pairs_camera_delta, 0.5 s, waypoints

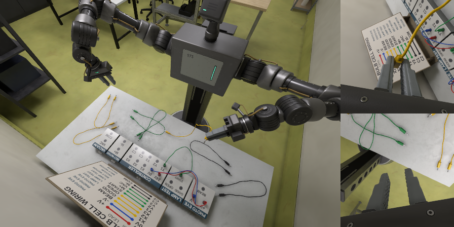R -322 -166 822, 24 46 85, -97 20 17, 26. L 156 90 599, -87 36 32, 49 59 65, 13. Base. Camera 946, 3 -53 -84

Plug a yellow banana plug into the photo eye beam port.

R: position x=+0 y=+0 z=+0 | L: position x=+21 y=+105 z=+47 rotation rx=+38.4 ry=-23.2 rz=-22.2 grip=-13 | base forward=+0 left=+0 turn_left=+0.0
